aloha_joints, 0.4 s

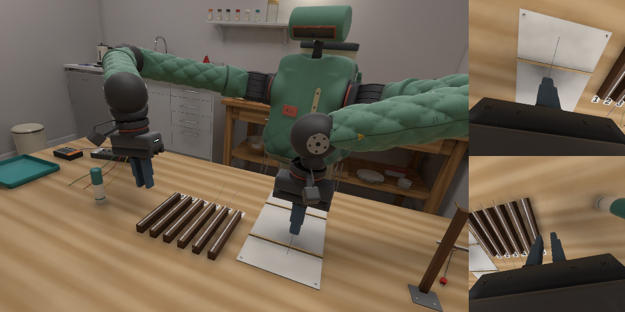R joints 104 44 -102 101 -76 79 -134, 790 -173 77, -2 14 -99, 16 -98 -14, 16. L joints 115 45 -118 117 101 -73 -106, 686 174 37, 0 0 -100, 13 -99 0, 0. Torso joints 483. Camera 1138 262 382, -80 -45 -39, -51 86 7
[2.005, 0.777, -2.065, 2.037, 1.761, -1.274, -1.851, 0.00, 1.813, 0.772, -1.788, 1.770, -1.321, 1.381, -2.339, 0.15, 0.483]

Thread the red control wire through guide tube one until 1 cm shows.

[2.038, 0.749, -2.054, 2.130, 1.774, -1.266, -1.739, 0.00, 1.814, 0.772, -1.787, 1.770, -1.320, 1.382, -2.339, 0.15, 0.482]
